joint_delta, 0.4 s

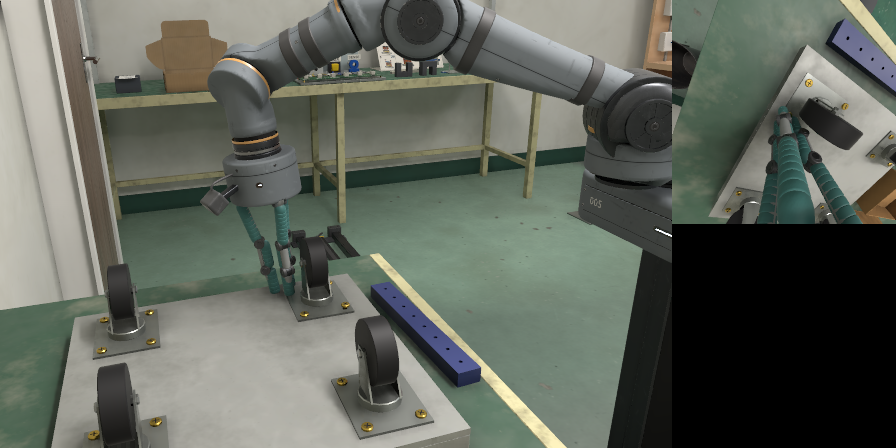R joints -27 51 59 57 -25 84 56, 611 -120 825, -12 4 -99, -96 25 12, 14. Torso joints 695. Base. Camera 754 651 1215, -26 -90 -36, -96 29 -2

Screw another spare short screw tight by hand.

R478549508483525507741486 B500500500
